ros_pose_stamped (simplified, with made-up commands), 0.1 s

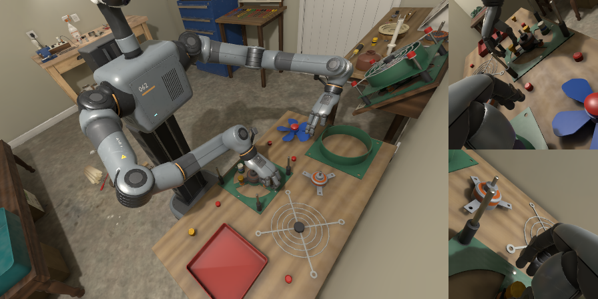R 536 8 51, 1 0 -100, 99 -14 1, 41, tips 19 16 124, 26 74 125, 6 74 124, -13 40 66. L 602 330 94, 1 0 -100, 13 99 0, 96, tips 17 13 122, 29 -106 123, 6 -107 125, -13 -40 67. Base. Camera 772 -377 731, -51 47 -72, 80 57 -20
right_pose: {position: {x: 0.5357, y: 0.0079, z: 0.0512}, orientation: {x: 0.754, y: 0.657, z: 0.003, w: 0.002}}
right_gripper: {position: 0.0411}
right_thumb: {thumb_x: 0.0187, thumb_y: 0.0162, thumb_z: 0.1240}
right_index: {index_x: 0.0260, index_y: 0.0738, index_z: 0.1246}
right_middle: {middle_x: 0.0056, middle_y: 0.0739, middle_z: 0.1242}
right_ring: {ring_x: -0.0131, ring_y: 0.0399, ring_z: 0.0663}
left_pose: {position: {x: 0.6015, y: 0.3302, z: 0.0943}, orientation: {x: 0.065, y: 0.998, z: 0.000, w: 0.004}}
left_gripper: {position: 0.0960}
left_thumb: {thumb_x: 0.0167, thumb_y: 0.0129, thumb_z: 0.1217}
left_index: {index_x: 0.0291, index_y: -0.1060, index_z: 0.1235}
left_middle: {middle_x: 0.0056, middle_y: -0.1071, middle_z: 0.1247}
left_ring: {ring_x: -0.0131, ring_y: -0.0401, ring_z: 0.0668}
base: {forward: 0.0000, left: 0.0000, turn_left: 0.000}

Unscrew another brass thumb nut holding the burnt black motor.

right_pose: {position: {x: 0.5410, y: -0.0061, z: 0.0511}, orientation: {x: 0.754, y: 0.656, z: 0.003, w: 0.003}}
right_gripper: {position: 0.0364}
right_thumb: {thumb_x: 0.0155, thumb_y: 0.0213, thumb_z: 0.1230}
right_index: {index_x: 0.0261, index_y: 0.0733, index_z: 0.1247}
right_middle: {middle_x: 0.0056, middle_y: 0.0742, middle_z: 0.1242}
right_ring: {ring_x: -0.0132, ring_y: 0.0399, ring_z: 0.0658}
left_pose: {position: {x: 0.6027, y: 0.3285, z: 0.0941}, orientation: {x: 0.066, y: 0.998, z: 0.000, w: 0.003}}
left_thumb: {thumb_x: 0.0165, thumb_y: 0.0130, thumb_z: 0.1217}
left_index: {index_x: 0.0292, index_y: -0.1066, index_z: 0.1231}
left_middle: {middle_x: 0.0056, middle_y: -0.1070, middle_z: 0.1247}
left_ring: {ring_x: -0.0130, ring_y: -0.0399, ring_z: 0.0676}
